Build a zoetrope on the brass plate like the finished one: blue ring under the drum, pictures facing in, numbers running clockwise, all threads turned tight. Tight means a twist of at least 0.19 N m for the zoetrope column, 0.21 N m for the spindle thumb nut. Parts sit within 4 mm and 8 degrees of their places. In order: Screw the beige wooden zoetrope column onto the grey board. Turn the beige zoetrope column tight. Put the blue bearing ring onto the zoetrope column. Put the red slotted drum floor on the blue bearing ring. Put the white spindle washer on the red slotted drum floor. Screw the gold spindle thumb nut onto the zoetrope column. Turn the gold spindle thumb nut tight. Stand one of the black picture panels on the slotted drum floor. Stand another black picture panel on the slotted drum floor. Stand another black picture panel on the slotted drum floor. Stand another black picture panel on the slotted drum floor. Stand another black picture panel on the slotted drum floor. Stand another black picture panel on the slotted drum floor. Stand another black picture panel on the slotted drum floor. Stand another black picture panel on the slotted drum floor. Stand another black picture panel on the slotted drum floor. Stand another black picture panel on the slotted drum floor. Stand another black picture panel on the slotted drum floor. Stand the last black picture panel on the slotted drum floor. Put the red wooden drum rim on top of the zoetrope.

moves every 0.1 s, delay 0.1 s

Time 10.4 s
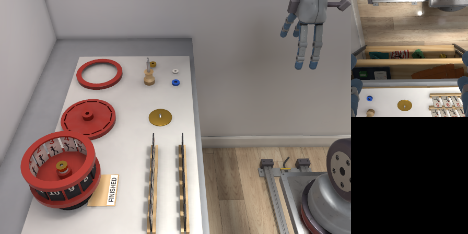C546 R583621434500600501503501400126t518426647i518574647m482574647r482426647e596523347

hold
R492501496
R480502491
R466503485
R456504481
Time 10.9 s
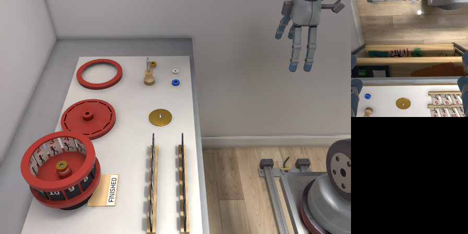C546 R575622430500600501503501400126t518426647i518574647m482574647r482426647e596523345

R452505477
R452506474
R453505471
R455505469499501501500
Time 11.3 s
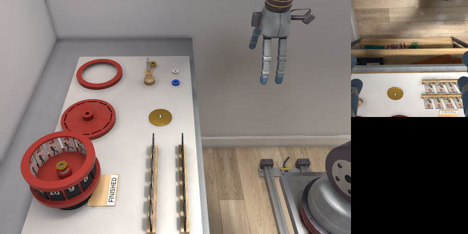C546 R554624419501600501503501400126t518426647i518574647m482574647r482426647e596523344

R458505466
R460506463
R463505460
R465505458
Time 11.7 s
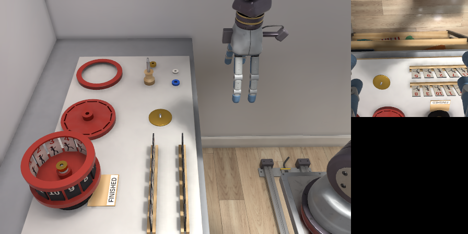C546 R537626403501600500502500400126t518426647i518574647m482574647r482426647e596523343

R468505456
R471506454500501500500
R476505459
R482504469
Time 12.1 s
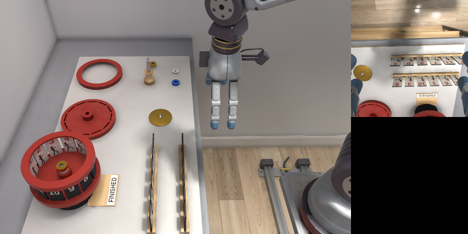C546 R524629384501600501501501400126t518426647i518574647m482574647r482426647e596523342

R489502482499500501500
R495501493
hold
R500500500
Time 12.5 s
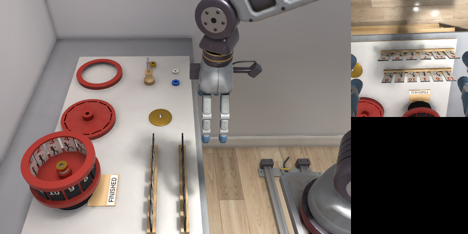C546 R522629380500600500501500400126t518426647i518574647m482574647r482426647e596523342

hold
B500496500
B500487500
B500474500
B499462500
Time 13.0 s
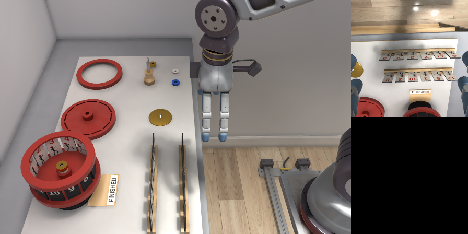C546 R521629383500600500501500400126t518426647i518574647m482574647r482426647e596523347

B499451500
B500443500
B500438501
B499436501
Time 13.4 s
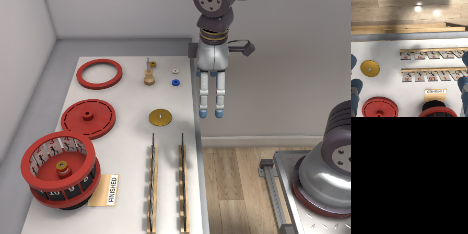C546 R521629405500600500501500400126t518426647i518574647m482574647r482426647e595523371

B499437500
B499440500
B499445500
B500454500
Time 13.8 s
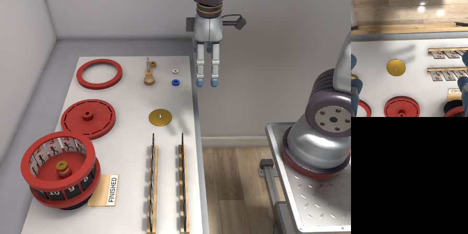C546 R521629432500600500501500400126t518426647i518574647m482574647r482426647e595523397

B500465500
B499477500
B500489500
hold
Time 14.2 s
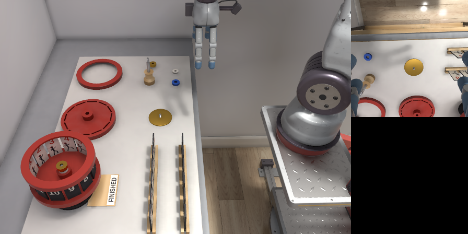C546 R521629446500600500501500400126t518426647i518574647m482574647r482426647e595523408

hold
hold
hold
hold
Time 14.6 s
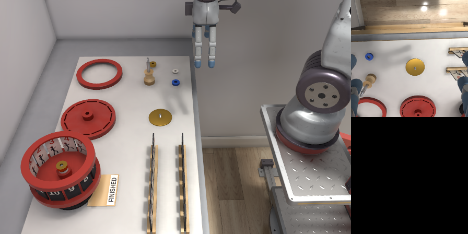C546 R520629445500600500501500400126t518426647i518574647m482574647r482426647e595523408

R494503506500497500500t500503500i500497500m500498500r500502500
R487507513500494500500t500506500i500494500m500494500r500506500
R480512519500491500500t500509500i500491500m500491500r500509500
R476513523500489500500t500510500i500490500m500490500r500510500
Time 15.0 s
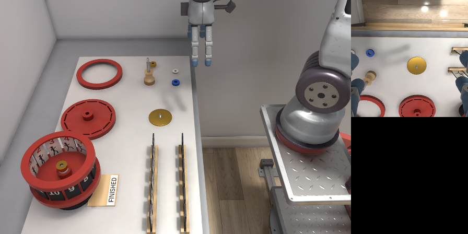C546 R515632450500600500509500400119t518432647i518568647m482568647r482432647e588523412

R473515527500488500500t500509500i500490500m500489500r500511500
R473515528500488500500t500507500i500489500m500489500r500511500
R473516527501488501500t500505500i500489500m500489500r500511500
R473515527501488501500t500505500i500489500m500489500r500511500
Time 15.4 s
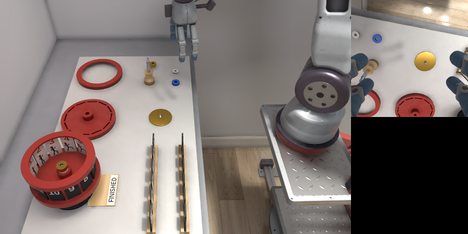C546 R504638462500600500527500404096t518442647i518555647m482555647r482445647e573526421

R472515527500487501500t500506500i500489500m500489500r500511500
R472515527500487500500t500507500i500489500m500489500r500511500
R473515527501488500500t500508500i500489500m500489500r500511500
R472515527501488501500t500509500i500489500m500489500r500511500
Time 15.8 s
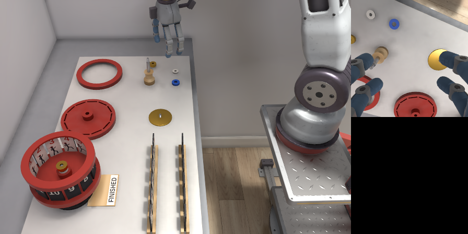C546 R492645474500600500545500411075t518450647i518542647m482542647r482458647e559532431

R472516527500488501500t500509500i500488500m500488500r500512500
R473517527500488500500t500509500i500489500m500489500r500511500
R478520523501489500500t500509500i500495500m500495500r500505500
R483523517501492501500t500509500i500496500m500496500r500504500
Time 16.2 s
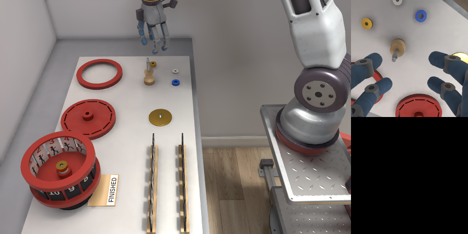C546 R480652485500600500560500420052t518461647i518530647m482530647r482470647e547540440

R491522509500496501500t500510500
R497518503t500503499i500492498m500492498r500508498
R500509500t500511497i500482495m500482495r500518495
Rt500503500i500501500m500501500r500499500
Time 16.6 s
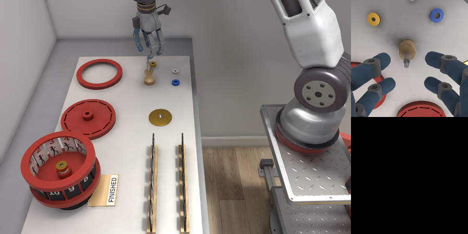C546 R478660487500600500563500422036t518470646i518522645m482522645r482478645e543544444

hold
Ri500510502m500510502r500490502
hold
hold
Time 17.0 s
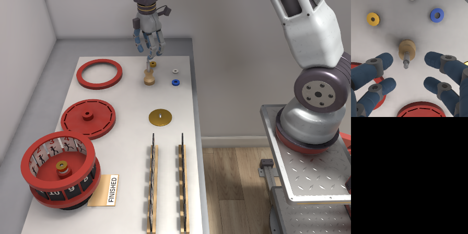C546 R478660487500600500563500422040t518472647i518528646m482528646r482472646e543544444

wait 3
R496508500
R492517501
R494526501
R498531500
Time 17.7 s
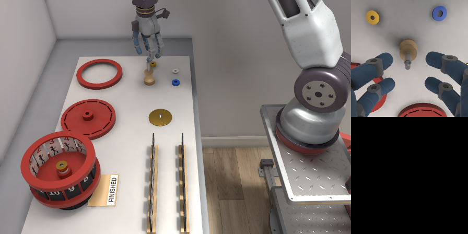C546 R476665487500600500563500422040t518472647i518528646m482528646r482472646e539548445

R499537500
R500539500
R501536500
R501529500
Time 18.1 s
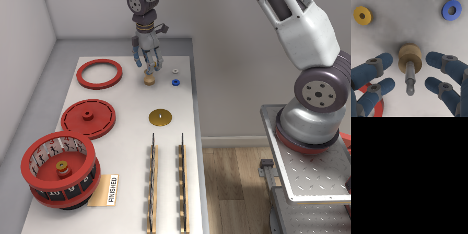C546 R476680487500600500563500422040t518472647i518528646m482528646r482472646e533555450

R500520500
R500512500
R500506500
hold
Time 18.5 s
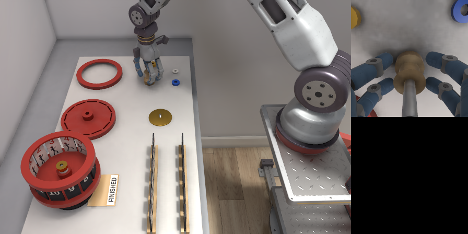C546 R476688487500600500563500422040t518472647i518528646m482528646r482472646e530558451

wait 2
Rt500504500i500497500m500497500r500503500
Rt500506500i500495500m500495500r500505500
hold
Rt500506500i500495500m500495500r500505500
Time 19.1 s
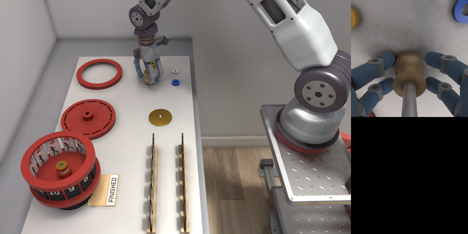C546 R476688487500600500563500422032t518477647i518525646m482525646r482475646e530558451

Rt500506500i500495500m500495500r500505500
Rt500506500
Rt500506500i500495500m500495500r500505500
Rt500505500i500495500m500495500r500505500
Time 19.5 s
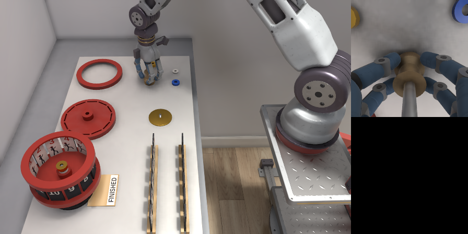C546 R476688487500600500563501422020t518484647i518520646m482520646r482480646e530558451

Rt500506500
Rt500501500i500495500m500501500r500505500
Ri500495500m500501500r500505500
Rt500502499i500499500m500498500r500501500
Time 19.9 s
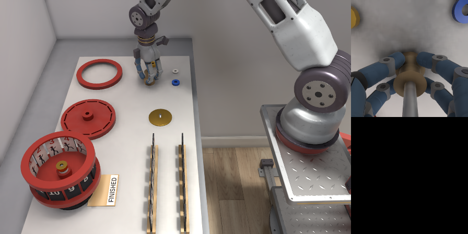C546 R476688487500600500563501422013t519487647i518517647m482518647r482484647e531558451

Rt500509497i500490496m500489497r500509496
Rt500515494i500482492m500481493r500517492
Rt500512495i500483493m500482493
Rt499512494i500482492m500481492r500518492
R500498500t499513494i500481491m500480491r500519491
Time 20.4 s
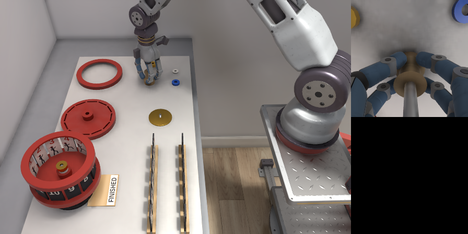C546 R476688487500600500563500422010t519490646i518516647m482518647r482484647e531558451

R500495500t499511495i500483493m500482493r500517493
R500489499
R501482497500499500500
R504481486500497500500
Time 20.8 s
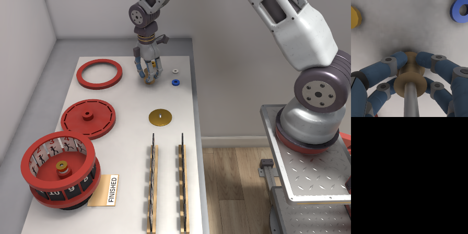C546 R476685487500600500563500422009t520490646i518516647m482517647r482484647e532555450

R509486469500494500500t499512494i500481491m500480491r500519491
R512492456500491500500t499513493i500479490m500478490r500521490
R514496452500490500500t499515493i500477489m500476489r500524489
R515499451500490500500
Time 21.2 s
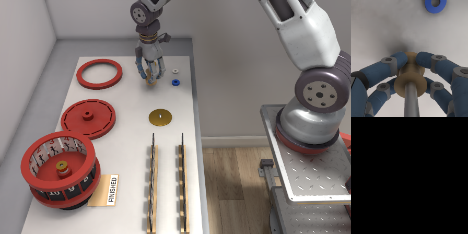C546 R480680473499600500570501429009t520490646i518516647m482518647r482484647e537547440

R515499450500490500500
R515499450499490500500
R514499452499491499500
R512499459500492499500
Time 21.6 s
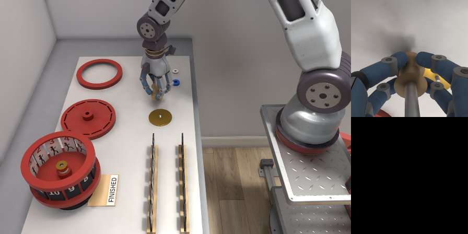C546 R486680452499600500580501440009t520491646i518516647m482518647r482484647e540541429

R509500468500493500500
R506500480
hold
hold
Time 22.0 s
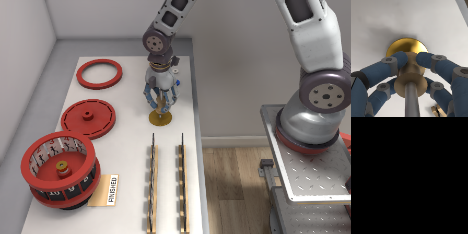C546 R490680440499600501584501446009t520491646i518516647m482518647r482484647e541539424

hold
R496505501497500499500
R492510502495500499500
R494512502
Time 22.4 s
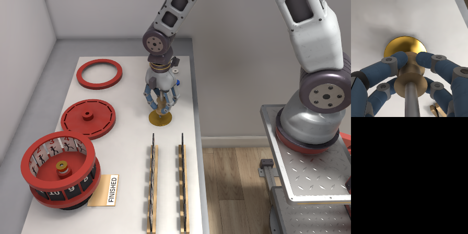C546 R489681440500600498584499446009t520491646i518516647m482517647r482484647e539541426

R498509501
R500509500
R500508500
hold
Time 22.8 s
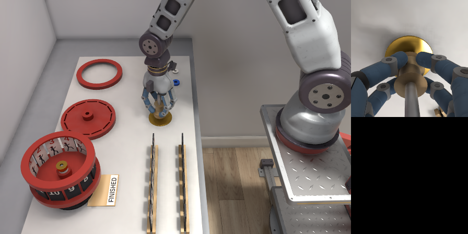C546 R488685440500600496584498446009t520491646i518516647m482517647r482484647e536544427

hold
R500499500
hold
R500499500501502500500
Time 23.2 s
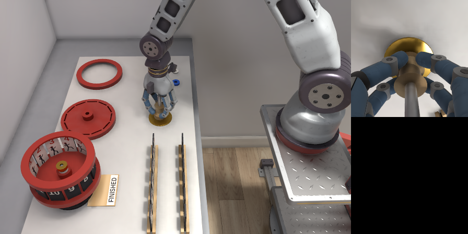C546 R488686440500600496584498446008t520491646i518516647m482517647r482484647e535544427

R500499500501514500500
R500499500500528500500
R500499500500542500500
R500499499501551499500
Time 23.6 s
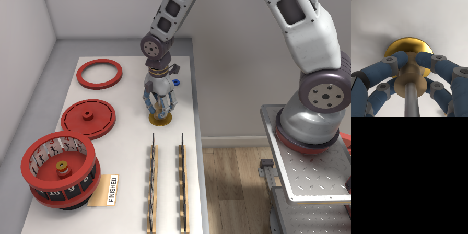C546 R488686440499600495566497425008t520491646i518516647m482517647r482484647e536544428

R500499499501554499500
R500499499500555500500
R500499499500555500500
R499499499500555499500
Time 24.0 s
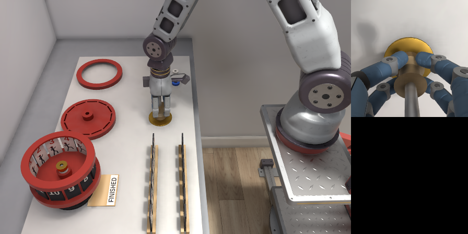C546 R488686440496600497491497400008t520491646i518516647m482517647r482484647e537543427

R499499500500556499500
R499499500500556500500
R499499500500556500500
R499499500500555499500
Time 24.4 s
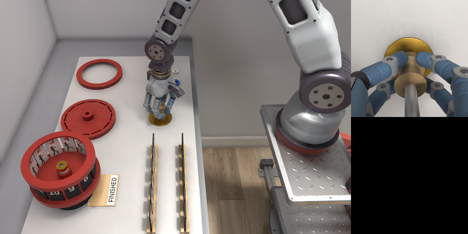C546 R488686440495600501421497439008t520491646i518516647m482517647r482484647e537543425

R499499500499555500500
R499499500499556500500
R499499500500556500500
R499499501500556500500
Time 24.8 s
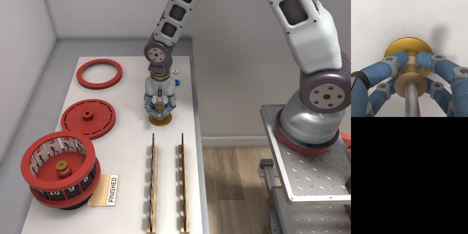C546 R488686440497600504401497516008t520491646i518516647m482517647r482484647e536543424

R499499501499556500500
R499499501499555500500
R499499501500555500500
R500499501500556501500
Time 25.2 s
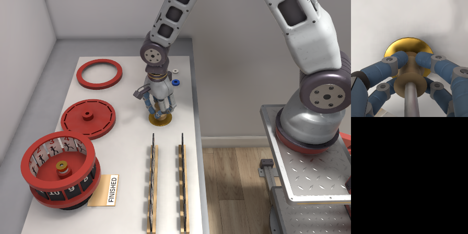C546 R487686440501600504444497583008t520491646i518515647m482517647r482484647e535544424

R500499501500556501500
R500499501500556501500
R500499501500556501500
R500499501500555501500
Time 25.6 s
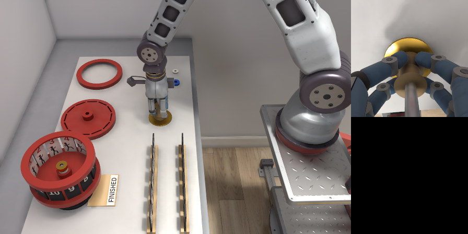C546 R487686440503600502524497597008t520491646i518516647m482517647r482484647e534544425

R500499501500555500500
R501499501500555500500
R501499501501555501500
R501499500501553501500
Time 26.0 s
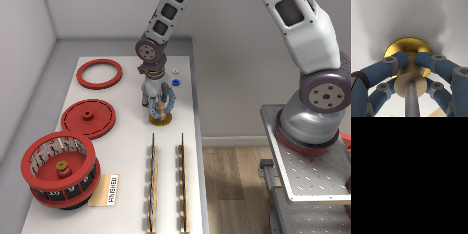C546 R487687440504600498587497549008t520491646i518516647m482517647r482484647e534545427

R500499500500543500500
R500499500500531500500
R500499500501517500500
hold
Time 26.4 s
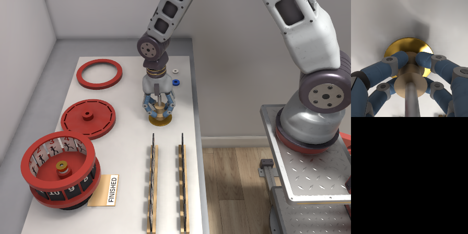C546 R488687440502600496600498494008t520491646i518516647m482517647r482484647e535545427

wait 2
Rt499512493i500479490m500478490r500522490
Rt499504497i500488495m500487495r500513495
Rt499494500i500498499m500497499r500502499
Rt499491501i500502500m500501500r500498500
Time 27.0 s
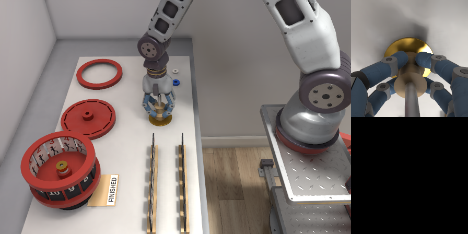C546 R488687440502600496600497492009t520490646i518516647m482517647r482483647e535545427

Rt498490501i500503500
R500500500
Rt499498500
hold
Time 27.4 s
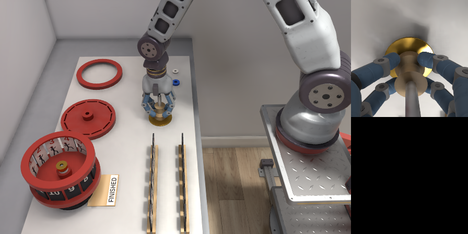C546 R487686440502600497600498492021t518481647i518518647m482518647r482482647e535544427

R500499500500493500500t500501500
R500498500501481501500
R500497499501468502500
R501496499501457502500
